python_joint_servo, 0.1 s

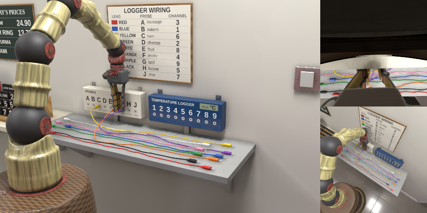R joints -10 17 23 83 0 55 10, 638 110 96, 1 0 -100, -1 -100 0, 20. Torso joints 146. Base. Camera -637 -837 549, 83 48 -28, 49 -87 -3
arm.servo_j([-0.177, 0.304, 0.404, 1.454, 0.000, 0.967, 0.183])
arm.gripper.move(0.020)
torso.move(0.146)
base.move(0.000, 0.000, 0.000)

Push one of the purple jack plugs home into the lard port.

arm.servo_j([-0.177, 0.296, 0.406, 1.462, -0.001, 0.960, 0.183])
arm.gripper.move(0.022)
